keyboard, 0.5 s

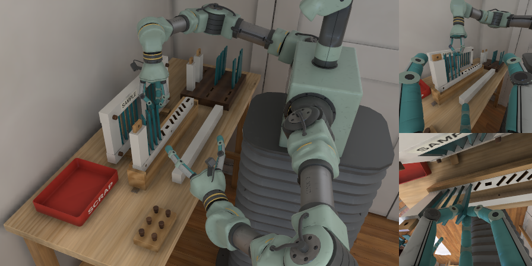R -132 661 1002, 3 99 -17, 92 4 40, 5, tips 0 -14 146, 7 6 143, -6 6 144. L 0 651 736, -31 -6 95, 83 -50 24, 142, tips 0 82 147, 71 -41 147, -71 -41 147. Base. Camera 847, 1 61 79, 100 -2 0

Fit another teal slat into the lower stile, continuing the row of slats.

R> z11 thumb 0 -5 0 index 6 3 1 middle -7 4 1
